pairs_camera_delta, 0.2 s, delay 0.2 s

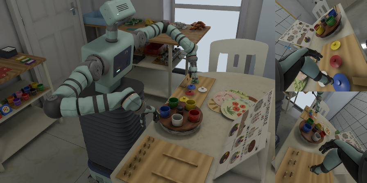R 53 141 1078, 7 84 53, 86 -32 40, 52, tips 13 7 105, 20 72 105, 5 72 105. L 361 -82 1567, 7 84 53, -13 -52 84, 68, tips 13 1 105, 20 -80 106, 5 -79 105. Base. Camera 1637, -7 -84 -53

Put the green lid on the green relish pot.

R: position x=+0 y=+0 z=+0 grip=-1 thumb thumb_x=+0 thumb_y=+0 thumb_z=+0 index index_x=+0 index_y=+0 index_z=+0 middle middle_x=+0 middle_y=+0 middle_z=+0 | L: position x=+36 y=-32 z=+84 rotation rx=-0.1 ry=-5.0 rz=-3.4 grip=+1 thumb thumb_x=+0 thumb_y=+0 thumb_z=+0 index index_x=+0 index_y=+0 index_z=+0 middle middle_x=+0 middle_y=+0 middle_z=+0 | base forward=+0 left=+0 turn_left=+0.0
